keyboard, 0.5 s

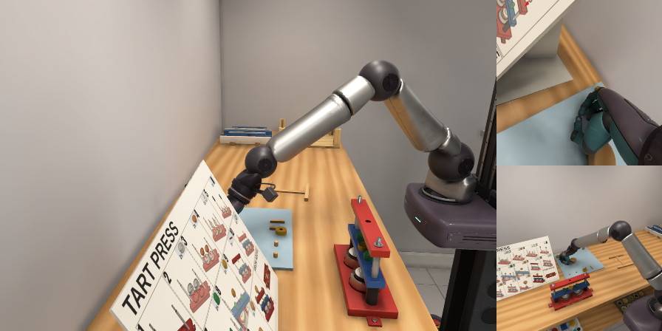R -66 484 772, 0 100 0, -91 0 -41, 3, tips 18 33 106, 18 59 108, 6 44 67, -10 40 60, -21 40 54. Base. Camera 488, 0 32 95, 100 0 0

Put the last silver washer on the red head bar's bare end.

> d12 r40 s1 x3 middle 0 1 -2 ring 0 3 -1 little 0 1 -1
